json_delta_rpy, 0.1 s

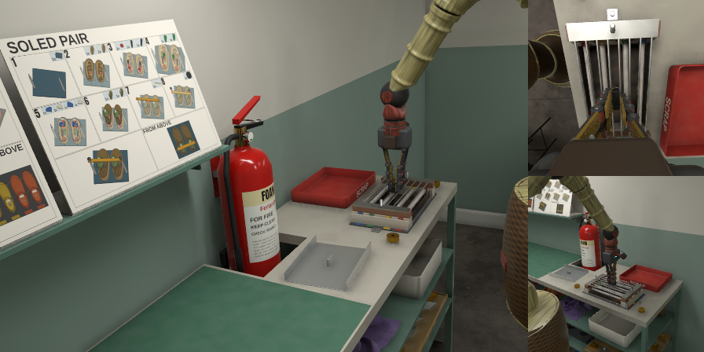R 468 -257 82, 0 0 -100, 95 -31 0, 13. Base. Camera 462 1263 645, 25 -91 -32, -97 -23 -9

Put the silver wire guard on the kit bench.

{"arm": {"position": {"x": 0.2, "y": -0.2, "z": 8.9}, "grip": 0.00}}
